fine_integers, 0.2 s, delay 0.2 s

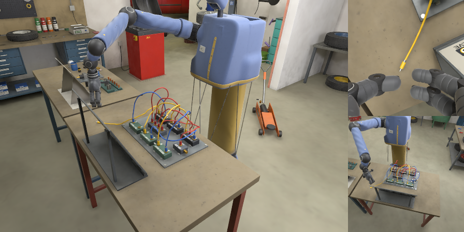R 977 -77 143, 0 0 -100, 48 88 0, 15, tips 0 -20 158, 15 18 160, -15 18 160. Base. Camera 1379 1229 830, -52 -69 -51, -80 60 1
97693,-7677,14310,-7826,-30403,-48,1525,0,-1968,15843,1517,1828,15976,-1517,1786,15985,0,0,0

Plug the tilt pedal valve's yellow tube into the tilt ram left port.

97639,-7543,13192,-7982,-30462,-97,1549,0,-2007,15834,1517,1830,15974,-1517,1776,15993,12,10,0
